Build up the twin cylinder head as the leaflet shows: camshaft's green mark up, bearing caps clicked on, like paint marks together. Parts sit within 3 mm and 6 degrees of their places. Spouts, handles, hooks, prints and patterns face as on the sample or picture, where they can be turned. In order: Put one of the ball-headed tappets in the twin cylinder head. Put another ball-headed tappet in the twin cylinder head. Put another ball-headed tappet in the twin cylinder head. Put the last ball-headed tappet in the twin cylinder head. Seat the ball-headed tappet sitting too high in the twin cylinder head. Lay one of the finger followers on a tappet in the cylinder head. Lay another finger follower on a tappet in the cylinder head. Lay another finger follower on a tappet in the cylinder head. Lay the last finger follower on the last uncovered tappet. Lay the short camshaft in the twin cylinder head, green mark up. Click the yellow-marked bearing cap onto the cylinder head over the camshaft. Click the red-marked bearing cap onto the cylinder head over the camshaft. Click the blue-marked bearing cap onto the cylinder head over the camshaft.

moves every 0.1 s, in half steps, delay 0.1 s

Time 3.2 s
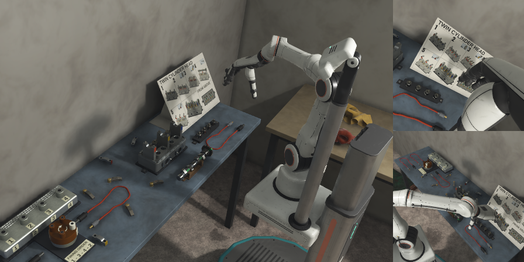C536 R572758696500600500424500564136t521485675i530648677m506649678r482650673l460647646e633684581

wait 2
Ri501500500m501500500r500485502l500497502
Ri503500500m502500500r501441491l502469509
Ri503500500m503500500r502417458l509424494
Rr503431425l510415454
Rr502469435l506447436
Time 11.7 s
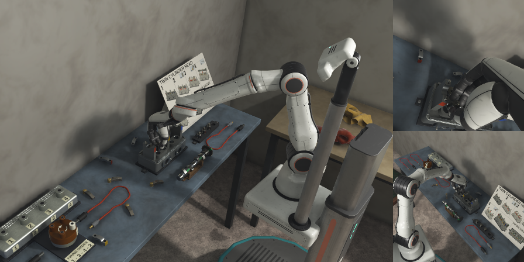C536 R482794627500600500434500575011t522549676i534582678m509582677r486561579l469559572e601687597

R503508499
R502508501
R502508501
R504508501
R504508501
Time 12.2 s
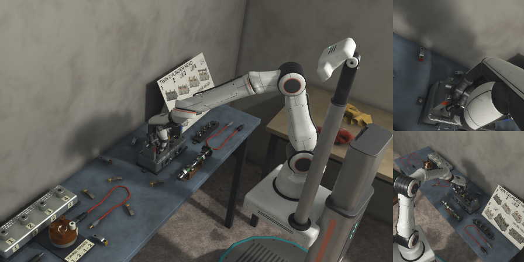C536 R482797627500600500434500575011t522549676i534582678m509582677r486561579l469559572e600687597

R502508501
R502510501
R504510499
R504510499
R504508501
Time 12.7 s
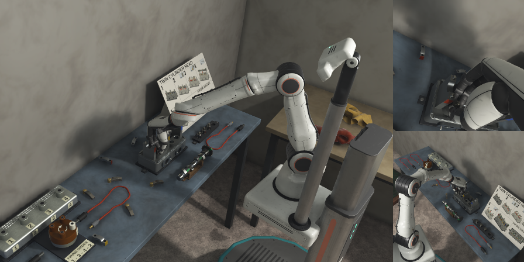C536 R482800627500600500434500575011t522549676i534582678m509582677r486561579l469559572e599688597

hold
hold
R503496499
hold
hold
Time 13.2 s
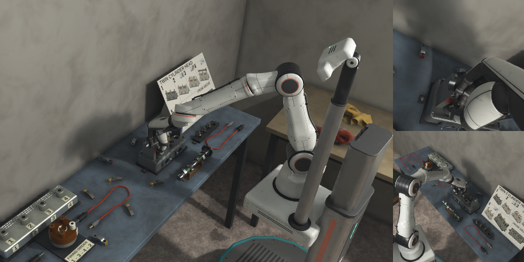C536 R482802627500600500434500575011t522549676i534582678m509582678r486561579l469559572e598688597

hold
R503496499
hold
hold
R502498501t501512496m500494498
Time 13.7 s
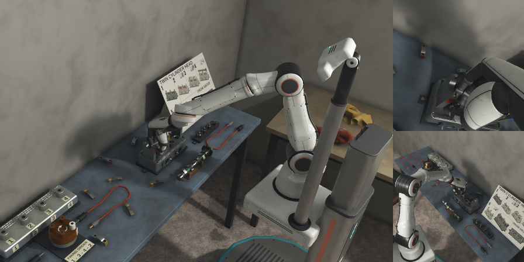C536 R482802627500600501434500575011t521549676i534582678m509582678r486561579l469559572e598688597

R502500501t500506498i499497499m500497499
Rt500499500i500501500m500500499
Rm500501500
R503492499t500499500i500502500m500502500
R503464499t500498500i500502500m500502500
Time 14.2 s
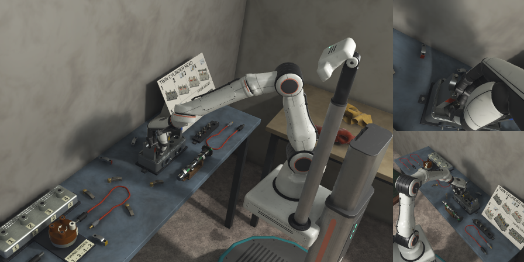C536 R482802627500600500434500575015t521547676i534583678m509584678r486561579l469559572e598688597

R508434503500498500500t500499500i500501500m500500499
R525416513500496500500t500494500i500506500m500506500r500499502l500499502
R546418525500494500500i500507500m500507500r500498506l501497504
R567440538498492499500r500495507l501497507
R581466552498492499500r500498508l501499504
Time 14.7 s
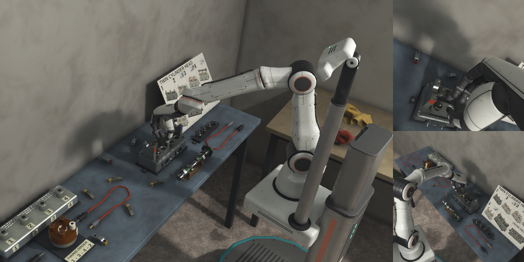C536 R488784630500600501431499573027t521542676i534590678m509591678r486559583l469557576e609685597

R588488563500492500500l500500503
R588504565500492500500r500501505l501500502
R582514569498494499500r500500503l500500502
R577520571501494498500r500500503l501500502
R573524575501494498500r500500502l500500502
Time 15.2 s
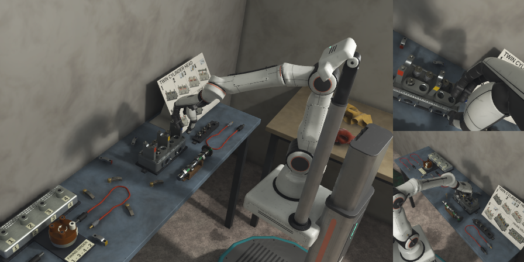C536 R511784647499600500426500567029t521541676i534592678m509592677r486557592l469556581e628683595

R571526576501494498500l501500502
R567528581500492500500l500500502
R562532583502492501500
R555534585503494499500l501499502
R552538586503494499500
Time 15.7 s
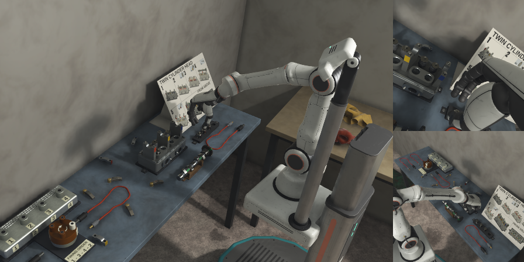C536 R528792669499600499421500562029t521541676i534592678m509592677r486558593l469556584e630683594

R547538589503492499500
R544540592503492499500
R536544591500492500500
R531548587502492501500
R522554569
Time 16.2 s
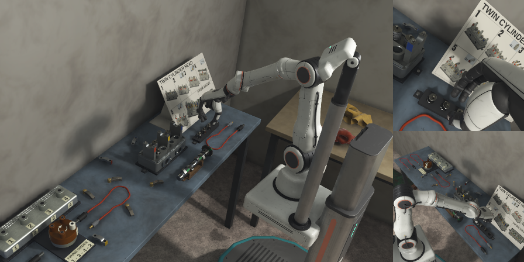C536 R540804694500600499417501556029t521541676i534592678m509592677r486557594l470555585e621684606

R514556545503496499500t500502500i500498500m500498500
R505550521t500504500i500496500m500496500
R502536505i500496500
R499518496t500503500i500496500m500496500
Rt500503500i500496500m500496500
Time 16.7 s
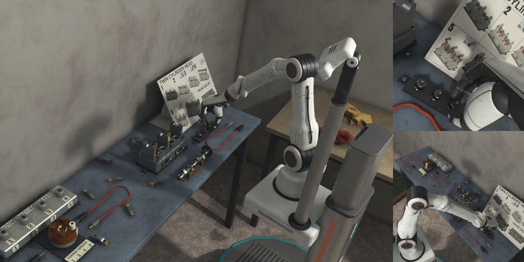C536 R542816703500600499416501554022t521545676i534588678m509588677r486557594l470555585e614688620

Rt500503500i500496500m500496500
R501498498t500503500i500495500m500496500
Rt500503500i500495500m500496500
Rt500500501i499500500m501500500
Rt501504499i499498499m500499499r500500499l500500499
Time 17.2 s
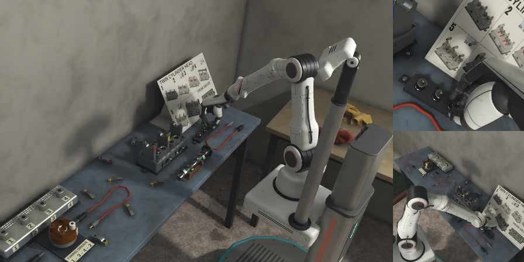C536 R542817702500600500416500554014t521548677i534583679m509583678r486557594l470555585e614688620

Rt501510497i499496498m500496498r500500496l500500496
Rt502514495i499493497m499493497l501500496
Rr500500496l501501496
Rt501513496i498492498m500493497r500500496l501501496
Rr500500496
Rr500501496l501501497
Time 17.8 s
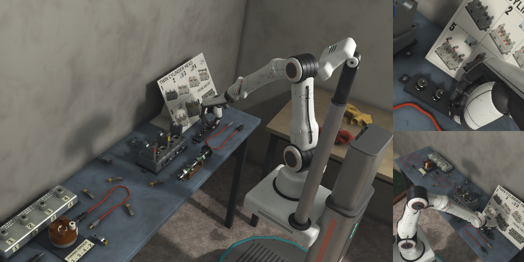C536 R542817702500600500416500554012t522550676i534583678m509583677r486557588l470556579e614688620

Rr499501496l500501497
hold
R503494499r499501496l500501497
R501472498
R496446492r500502497l500501498
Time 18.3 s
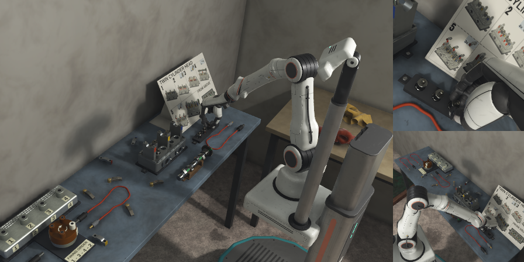C536 R542816702500600500416500554012t521550676i533582678m509583677r486558583l469558575e614688620

R481426474
R467422456500498500500
R454426444r499502499l500501499
R449432435500498500500
R445440432500496500500
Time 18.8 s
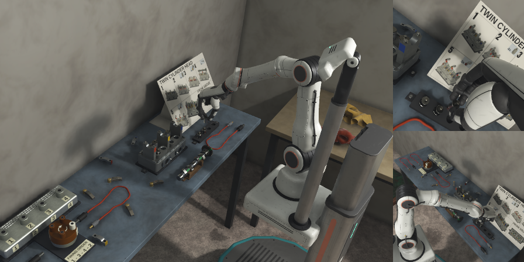C536 R535799694500600500415500553012t521550676i533582678m509583677r486560580l469559573e619684608

R442442429
R444448430
R443448427497498501500
R440450424
R440456424497498501500
